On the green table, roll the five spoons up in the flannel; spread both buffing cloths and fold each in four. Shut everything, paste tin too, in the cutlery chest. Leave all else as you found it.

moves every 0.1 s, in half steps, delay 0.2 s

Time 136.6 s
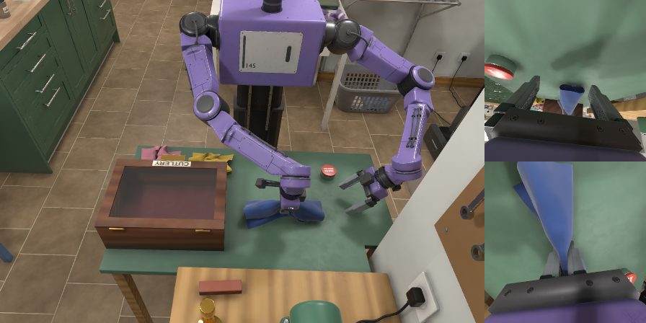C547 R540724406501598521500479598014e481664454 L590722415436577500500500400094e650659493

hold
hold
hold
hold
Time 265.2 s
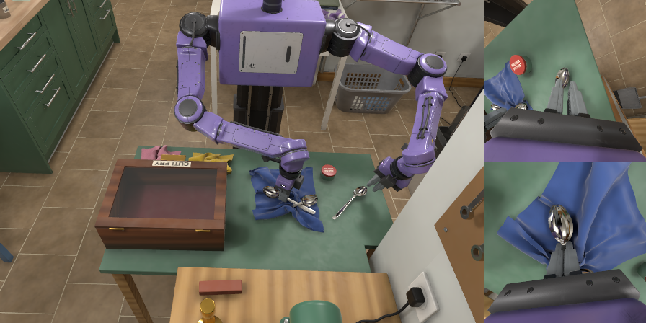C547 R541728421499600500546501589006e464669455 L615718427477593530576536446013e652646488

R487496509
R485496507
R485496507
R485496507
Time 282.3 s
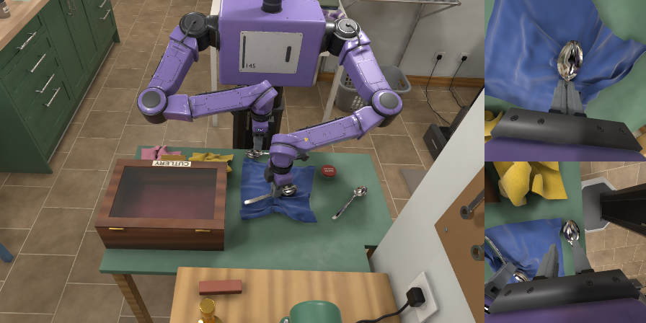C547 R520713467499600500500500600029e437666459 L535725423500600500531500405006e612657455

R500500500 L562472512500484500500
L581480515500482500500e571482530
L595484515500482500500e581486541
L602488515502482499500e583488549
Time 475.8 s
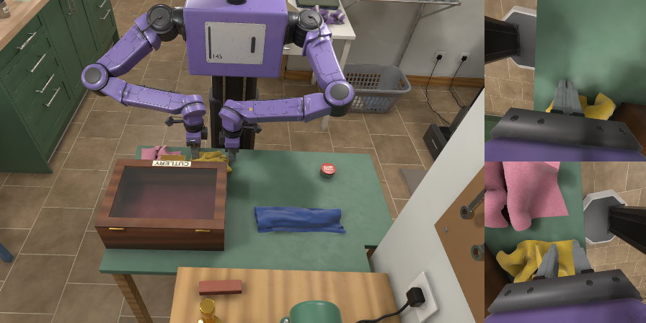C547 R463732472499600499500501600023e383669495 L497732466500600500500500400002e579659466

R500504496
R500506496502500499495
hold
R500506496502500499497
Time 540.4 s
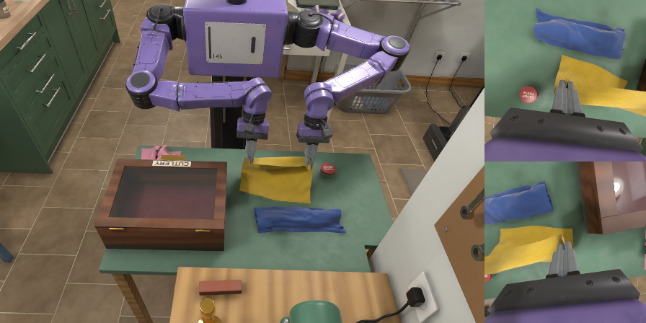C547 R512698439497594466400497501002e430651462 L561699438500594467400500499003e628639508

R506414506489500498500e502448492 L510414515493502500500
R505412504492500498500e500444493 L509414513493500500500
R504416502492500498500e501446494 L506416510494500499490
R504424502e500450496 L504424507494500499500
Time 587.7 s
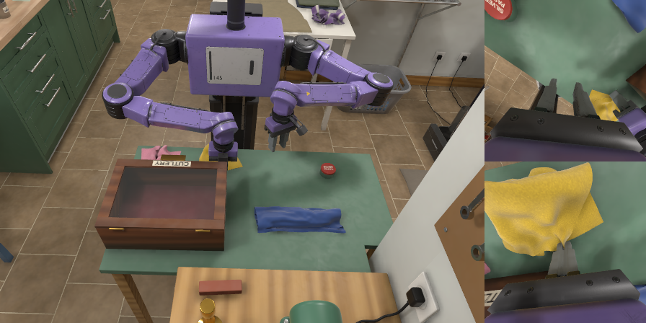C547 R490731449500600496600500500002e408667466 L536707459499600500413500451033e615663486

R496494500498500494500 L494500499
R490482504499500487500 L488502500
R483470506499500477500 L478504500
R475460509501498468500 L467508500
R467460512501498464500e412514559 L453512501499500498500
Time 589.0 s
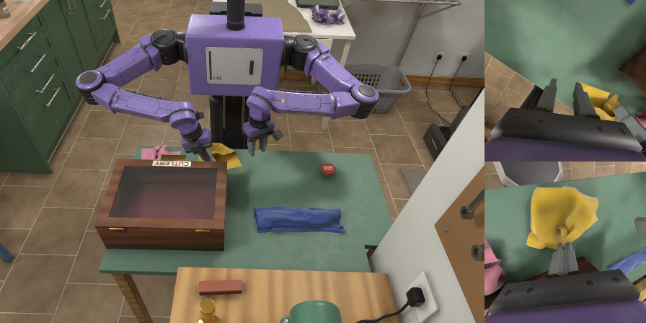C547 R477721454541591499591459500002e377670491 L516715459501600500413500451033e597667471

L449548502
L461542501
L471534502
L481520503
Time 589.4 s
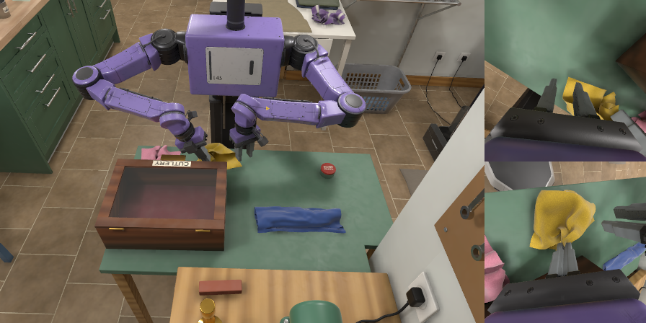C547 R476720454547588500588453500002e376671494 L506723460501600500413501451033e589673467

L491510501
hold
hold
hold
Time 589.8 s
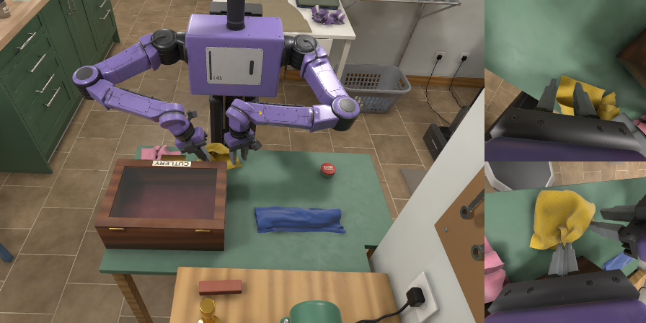C547 R476720454547588500588453500002e376671494 L503726460500600500413500451033e587674467

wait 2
L499502498
L498506497502502499500
L497510495502506499500
L494514494500510500500
L496516493501510502500
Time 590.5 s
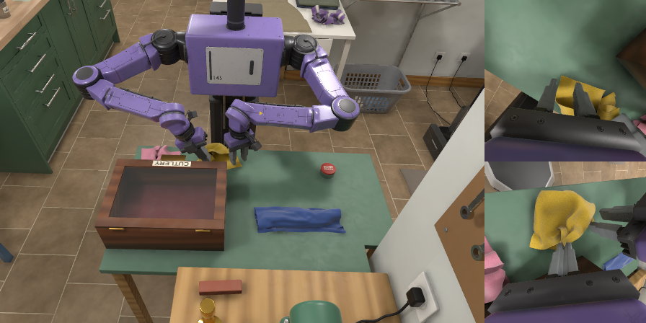C547 R476720454547588500588453500002e376671494 L503727460500600500412500452033e586675467

L496516493501510502500
L496512493500508500500e495518503
L495510496500506500500e494514502
L496506498
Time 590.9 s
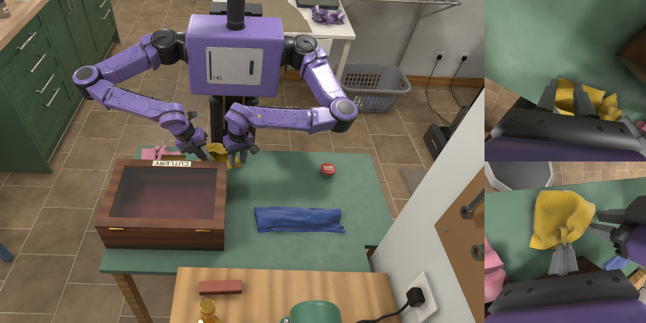C547 R476720454547588500588453500002e376671494 L502729459500600501410500457033e586677467

hold
hold
hold
L500502500
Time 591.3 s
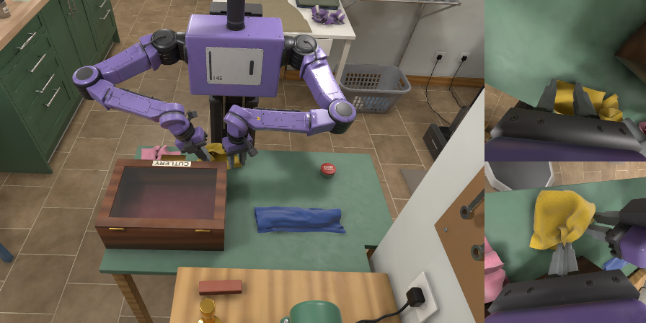C547 R476720454547588500588453500002e376671494 L502730458500600501409500459033e585678467

L500504500
L500506500
L500506500
L500506500
L500508500
L500508500500500500494
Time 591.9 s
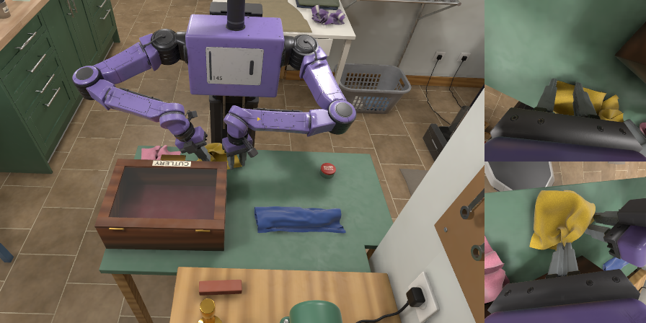C547 R476720454547588500588453500002e376671494 L502731458500600501409500459033e585678467

L497508499
L497508499500500500490
L497506499
L497506499500500500497
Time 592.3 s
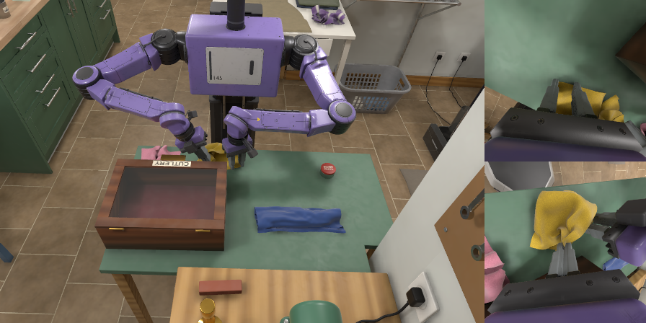C547 R476720454547588500588453500002e376671494 L501732458500600500409500458023e585679467

L496504498
L496504498502500499495
L496506498
L496506498499500498496
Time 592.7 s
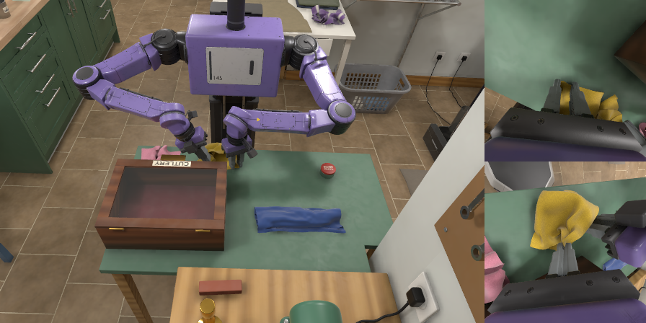C547 R476720454547588500588453500002e376671494 L501732458499600500409499458016e584679467

L496504498499500498500
L496504498499500498497
L494506499
L494506499500500500495
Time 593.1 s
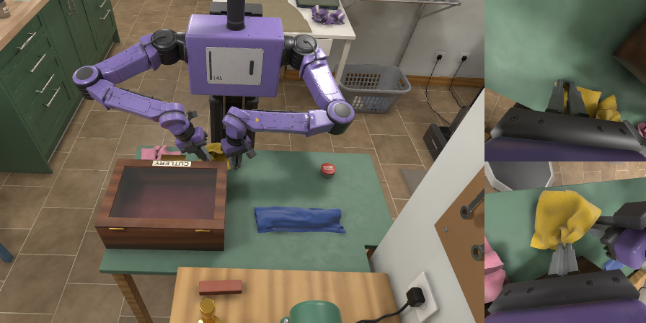C547 R476720454547588500588453500002e376671494 L500732457500600500409500459008e583678467

hold
L496504498
hold
R499500498
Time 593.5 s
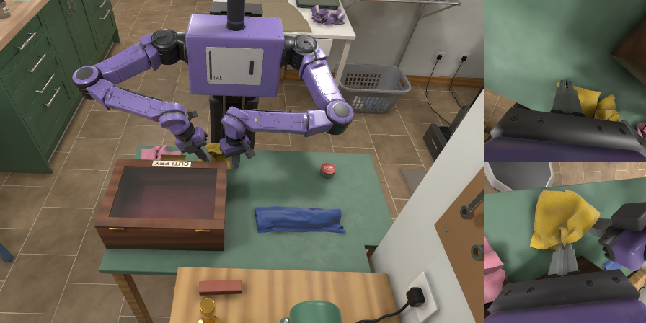C547 R476720454547588500588453500002e376671494 L499732457500600500409500459002e583678466

hold
L500506500
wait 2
R500492500500502504500 L504494500499494498500
R498482501501504509500 L511480498497488499500
R498468501498506515500 L519458497496476500500
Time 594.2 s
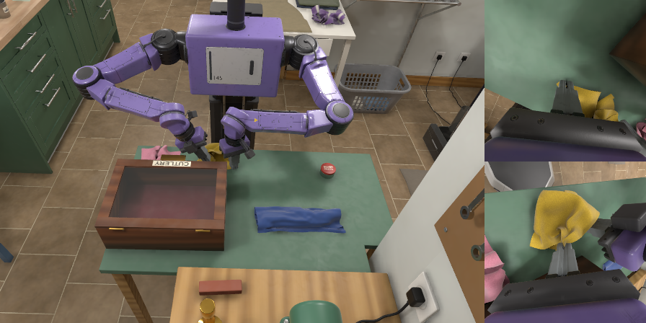C547 R476720454547588500588453500002e376671494 L499732457499600500409500458002e583678466

R499456503498508520500 L527440497493468500500e527452497
R502448503496510524500 L536428496493462500500e533446500
R504446502497512525500 L540426496491458501500e537446505
R508446497493514523500 L546426494489458502500
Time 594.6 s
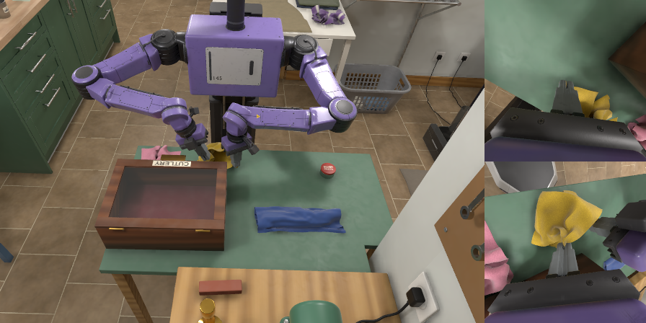C547 R476715454540592498592460497002e378667490 L502725457500600498415498447002e586672466

R514446496489516519500 L552428493486458504500
R520448494485516517500e535462459 L558430491484460505500
R524448497484518515500e537460457 L563432491483460506500
R528448496484518515500e548458455 L566434491482460505500
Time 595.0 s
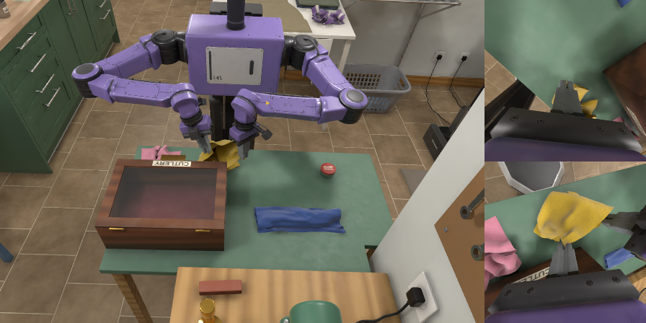C547 R477706454528596491595471491002e382660483 L509714456499600491429493430002e594663468

R532448494484518515500 L569434489482458505500
R535450492484516515500 L571436488480458506500
R537450491484516515500 L570436486481460507500e562462553
R540450491484516512500 L570438486482464509500e557476556
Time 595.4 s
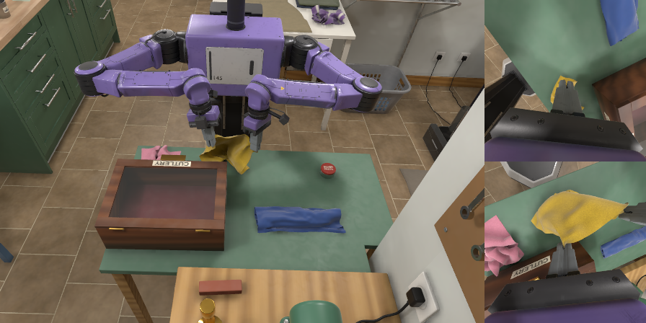C547 R481698453519596480596478484002e390653476 L520703454499598481447483417002e605655475

R543448489482516509500 L569438485482466509500
R545448485482516505500 L570440479482470509500
R548448479481516503500e562448477 L568440476482472509500
R552450474479516501500e565450480 L569442470482474509500
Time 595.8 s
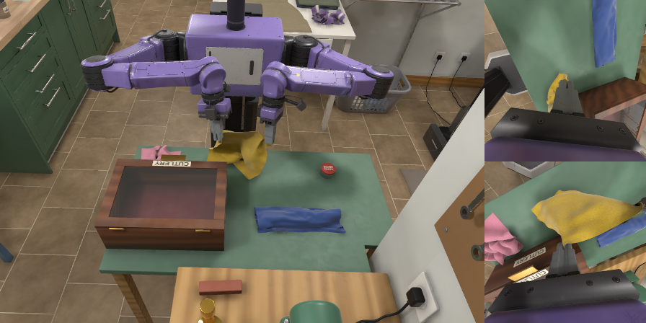C547 R488690452510595470596483478002e400643471 L531693452499595470466472410002e614651484

R553450468479514501500e565454482 L569442468483474511500
R557450463479514501500e571454485 L569442463483474511500
R560450460479514501500e571456488 L570444460483474511500
R558452461482514502500e575460490 L565448461485476510500
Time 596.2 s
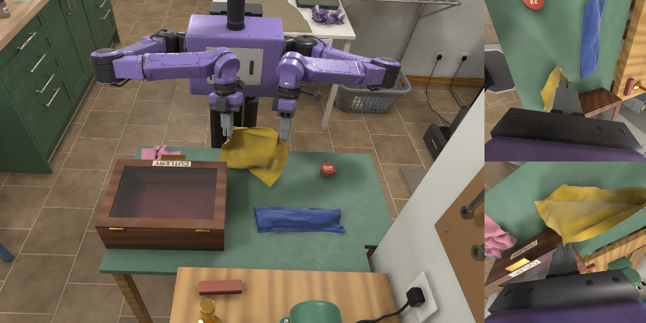C547 R496682448506591460594481471002e410635468 L542684447499592461481462410002e621650495

R555456463484512501500 L562454463484478508500
R546464468487510501500 L550462471487482506500
R536474475488508500500 L539472475489486505500
R521484484 L524482485
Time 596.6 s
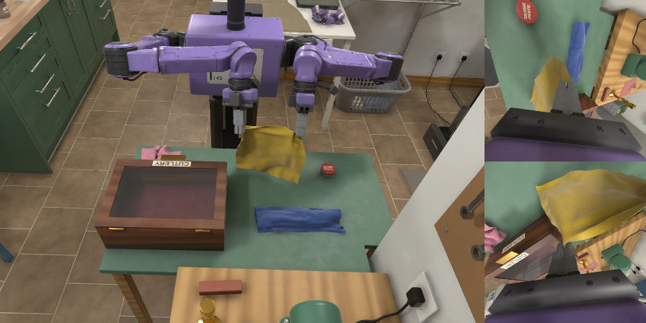C547 R505675441502587451592479466002e421629467 L552676441499588453494453412002e625650502

hold
hold
L500498500500498500500
R500500500
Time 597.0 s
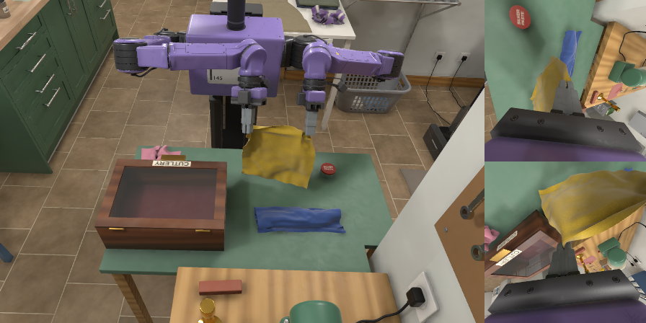C547 R509672439500585448591478464002e425627467 L556673439500587450499450413002e626650505

L500500500
hold
hold
hold
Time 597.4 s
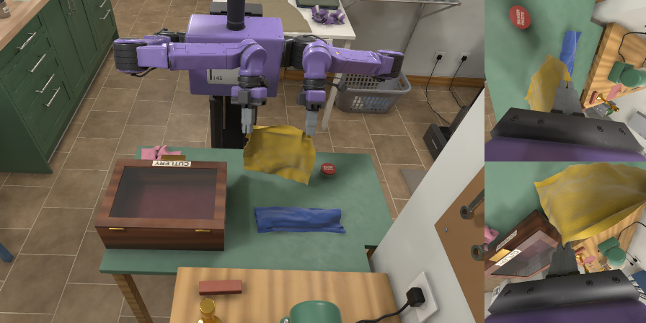C547 R509672439500585447591478465002e425627467 L556673439501587450500450413002e626650504

hold
hold
hold
R499498498 L501500497
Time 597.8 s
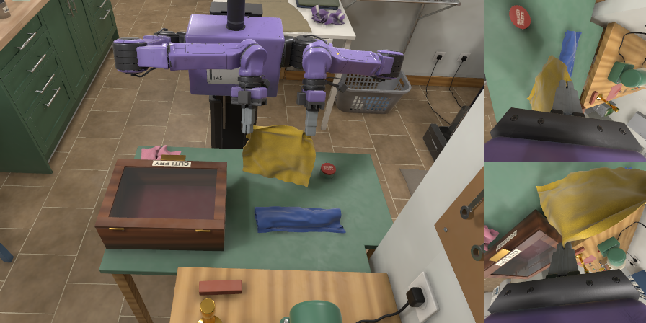C547 R509672439500585447591478465002e425627467 L556673439501587450500450413002e626650504

R501496487497500499500 L501496487497500499500
R502494473496500500500e504510495 L506492472496500500500
R505492452493500500500e505516492 L510490453491500501500
R506490435488500500500e508522490 L516488435487500501500
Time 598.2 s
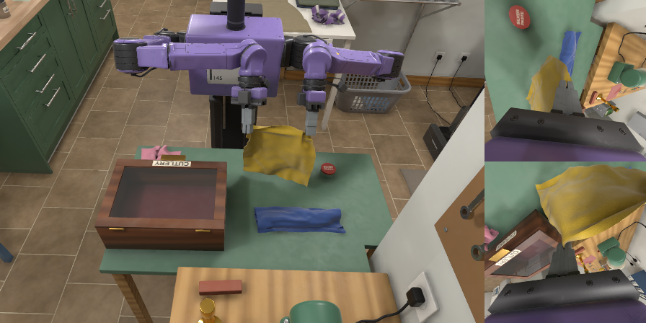C547 R509672438500585447591478465002e425628467 L556672438501586450500450414002e626650504

R509488421486500500500e511524488 L517488423484500501500
R509490414486500500500e514526489 L519488414481500500500
R510492411486500500500e516526488 L518490413481500500500
R510494411486500500500e517526489 L517494411481500500500
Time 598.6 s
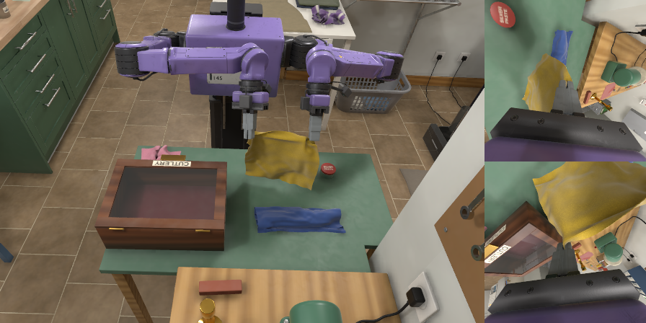C547 R510671428500582442591476466002e427631465 L558671428500583444500444417002e625651502

R509498406486500500500e519530488 L516498407481500500500
R510504404486500500500e523532488 L516504402483500499500
R509512399486500500500e527536487 L517510399486500500500
R511520403488500500500e529536489 L516518402488500500500
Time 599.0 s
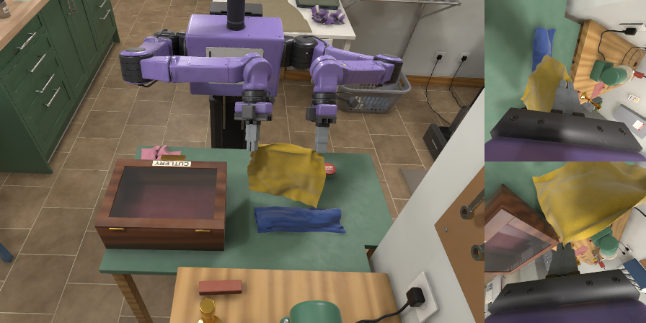C547 R512670414500577437591473468002e430636463 L561670414500578437500437422002e623653498

R509528421491500501500e525534491 L513528420490500499500
R508536445 L512536445
R506548480503500501500 L511548481502498499500
R505560508512500500500 L511560510512498500500
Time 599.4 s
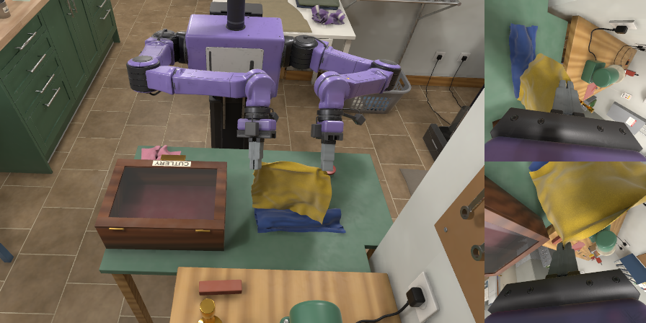C547 R514673399500574433591472469002e435641461 L563673399500574433500433426002e621655493

R504574533518498498500e498528494 L510574534519498500500
R504584547521498499500e494532494 L508584550522500500500e513518520
R502586556523500499500e492530495 L508586557523500499500
R502582558524500501500e495530496 L507582560523500499500
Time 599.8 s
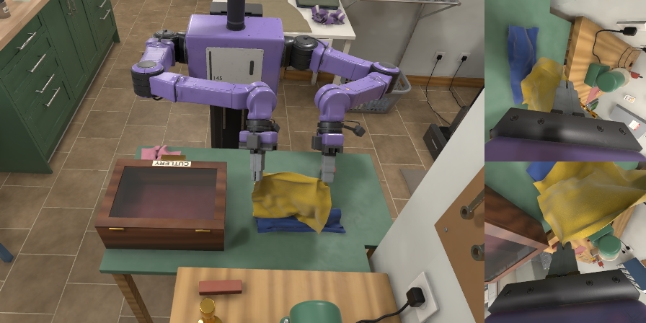C547 R515683400500578437591473467002e435645461 L564683400500578437500437422002e622657495

R502574563524500501500e498524497 L506574562523498499500
R501570565523500502500e496524498 L506570565523498499500
R502566570522500500500e496522498 L506564569523500499500
R501564573522500500500e494518499 L507564574523500499500
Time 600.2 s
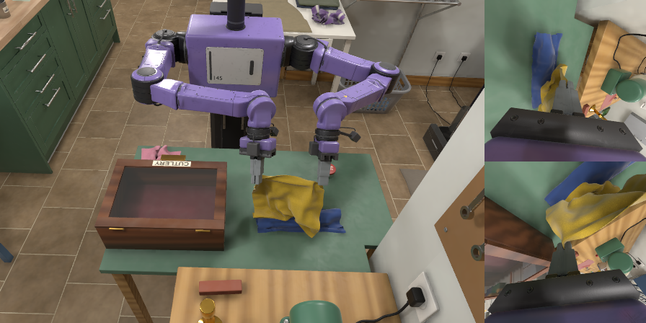C547 R516695409500585447591477465002e434649460 L565696409500585447500447415002e624659498

R502562577524500501500e494520499 L506560577523500499500
R502558577524500501500e497516499 L506558577523500499500
R500556578524500501500e497518499 L506556577523500499500
R500556578524500501500e497520499 L504556578523500499500
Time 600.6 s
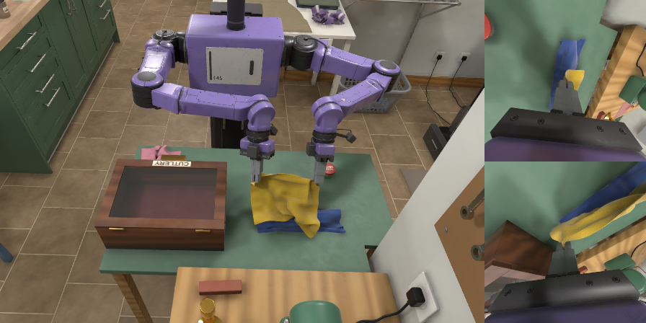C547 R517705420500590457591482462002e434652460 L565705421500591458500458409002e626660503

R500554578524500501500e497524499 L506554579523498499500
R501554580524500501500 L504554581525498498500
R500552583524500501500 L505552582525498498500
R500550583523500499500e500522500 L505550582525500498500
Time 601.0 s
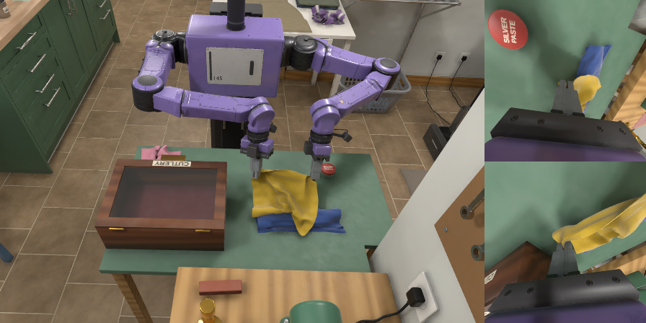C547 R517714432500595469591487460002e434656460 L566714433500595469500469405002e628660508

R499546584523500499500e496522500 L504546585523500499500
R498544587524500501500e496524500 L503542586523500499500
R498540587524500501500e498524501 L501538587523500499500
R498536587524500501500e498520501 L501536587523500499500
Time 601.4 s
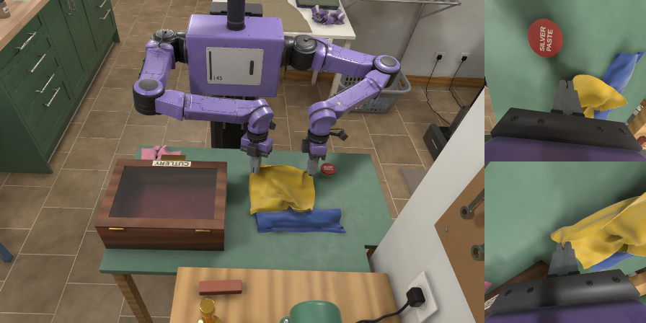C547 R517722445501598481591491459002e434659460 L566722445500598481500481402002e629661512

R499530584522500500500e498518501 L503530583523500499500
R497526578519500500500e498516501 L502526577521500499500
R497520566517498501500 L502520563516500499500
R497516552513498501500 L501514549513500499500
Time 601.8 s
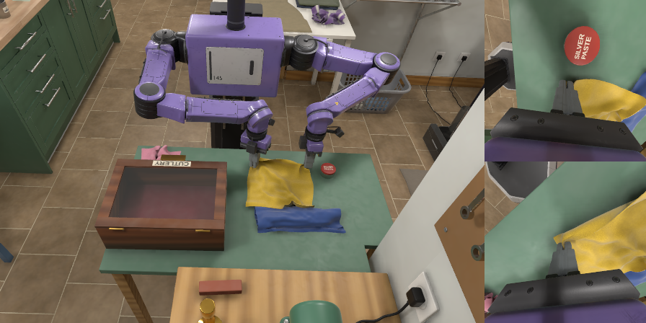C547 R517727458500600493591496458002e434662460 L566727458500600493500493400002e630660516

R497508533 L502508532
R497504518 L502504518
R498502508503500501500
hold
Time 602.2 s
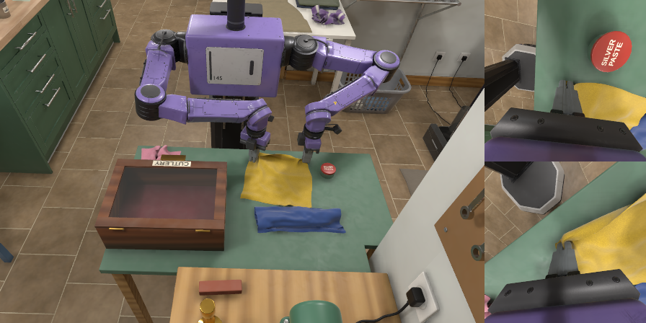C547 R517730466500600499591499458002e434663460 L566729466500600499500499400002e630660518

hold
hold
R498488501501502502500 L502490499
R500476500503506501500 L502478496502498499500
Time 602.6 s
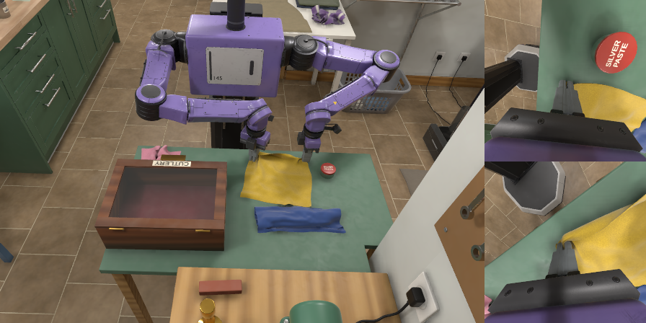C547 R517730466500600500591500458002e434663460 L566730466500600500500500400002e630660519

R500460496503512501500e502478499 L501462490504498500500
R500450493504514500500 L502450485506498498500
R499440484504512500500 L499442477509498499500
R498438478506508501500 L497440469512500500500
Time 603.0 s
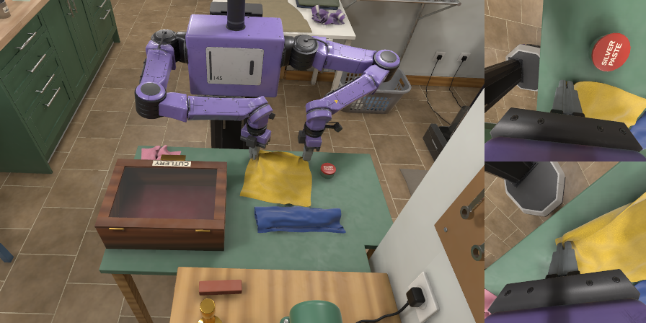C547 R517725466500600501589500454002e434660460 L566725465500600502500502400002e630659518

R498438471507504500500 L498442459514500500500
R498444463507502500500e498476501 L497446454516500499500
R497454454507500500500e498486501 L497456447516500499500
R497466450507500500500e500498500 L497466443518500498500
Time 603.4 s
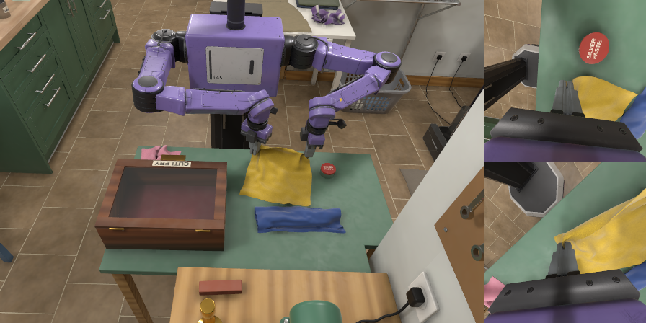C547 R517715462500600504587502450002e433654460 L566716460500600509501509400002e629659511

R496476446508500502500 L498476437518500498500e468508428
R497484443510500501500 L498482433519500500500e465504427
R496496441510500501500 L499494435519500500500
R496504441 L499502435519500500500
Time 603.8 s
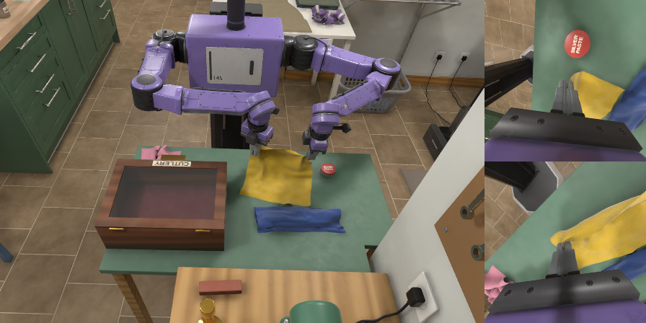C547 R517711453500600509587504450002e434654460 L565711450500598519501519402002e624659500

R497516440507500500500 L498516437519500500500
R497528443507500500500 L497526440519500500500
R498536444507500500500e517530501 L498536442518500498500
R497542447e522538500 L498542444516500499500
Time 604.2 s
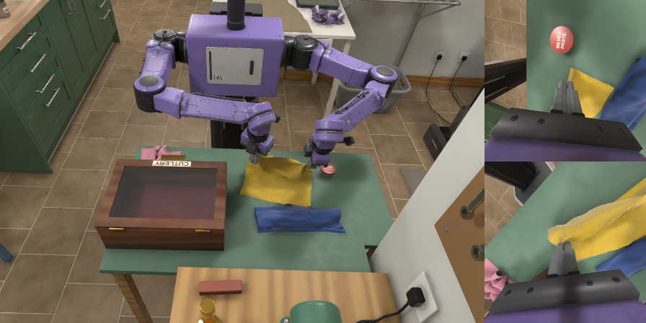C547 R517712444500599513587507450002e436655460 L565713440500596529501529404002e618660489

R498548452504498500500 L498546449516500499500
R495550456 L499548453513500499500
R495552463503500501500 L500550460512500500500
R497550469 L500548467509500499500
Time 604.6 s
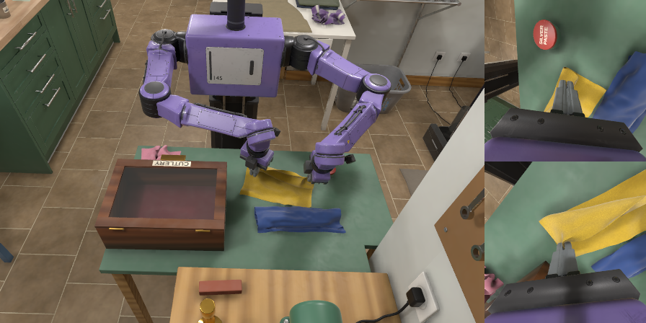C547 R517719436500599517587508451002e439661460 L565719432500592539501539408002e610662481

R497544476 L500542474507500500500e468528475
R498536482500500500500 L502534480504500500500
R496524490
L501512494
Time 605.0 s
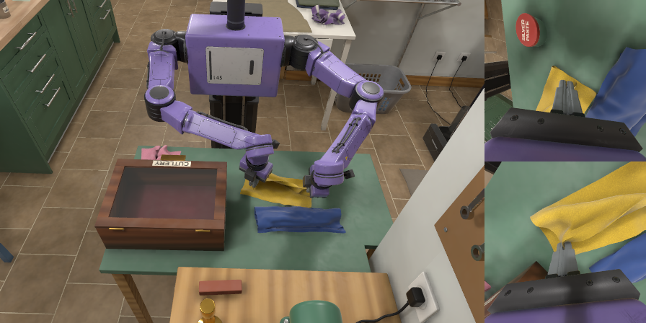C547 R516726431500598518587509451002e442665460 L564726427499590543500543410002e605666476

hold
hold
hold
hold
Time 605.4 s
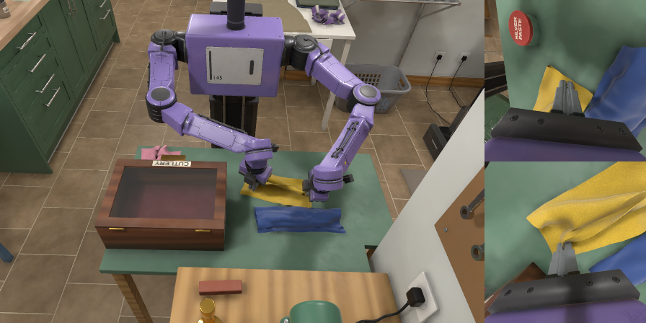C547 R516727431500598518587509451002e442665460 L564728426499590544500544410002e604667475

R500502500500500500528 L503500501500500500520
hold
hold
hold
hold
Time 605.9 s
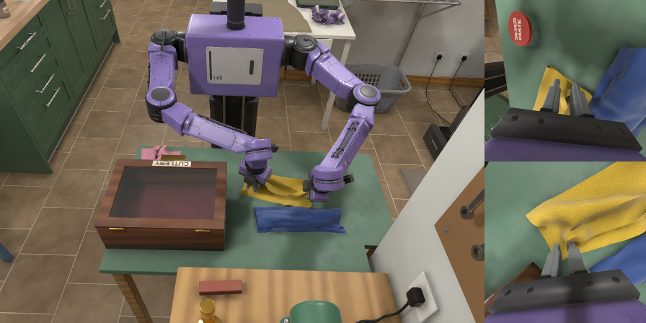C547 R516727431500598518587509451030e442665460 L565728426499590544500544410022e604667476

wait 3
R499502498497496502503 L498500497494500499500
R500504496493494504506 L496502490487500499504
R499504491489490505500 L495502482477500498500
R499504487484486505500e503502501 L496502474468500499500
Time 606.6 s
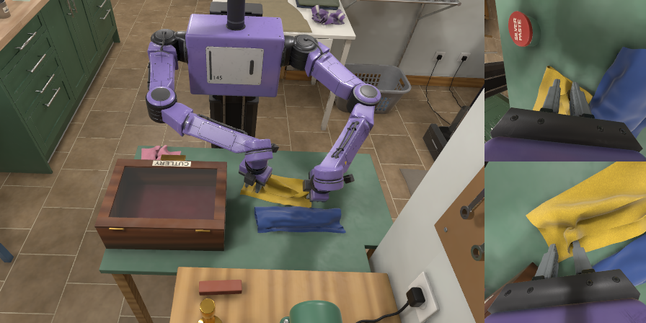C547 R516728431499599517587509451036e442665461 L565728426500590543501543410023e604667476

R496502479479482508500e507500500 L496500467464500499500
R496498474478480510503e507498500 L497496462461502501503
R498490478481478507500e511492498 L498486468463508502500
R499478484487474506500e504490500 L502476477468514502500
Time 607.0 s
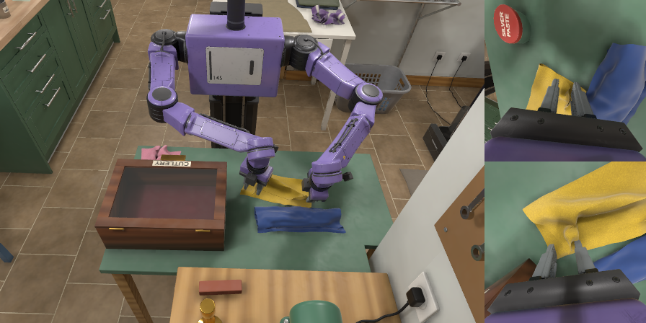C547 R516728428495600508590508458039e444665461 L564728422500596528501528404029e607668479

R501460494494472502500 L502460489473520503500
R503444501497472499503 L505448497478526502505
R503442505501472497500 L506446501482530502500
R506450510502474496500 L508452505487534501503
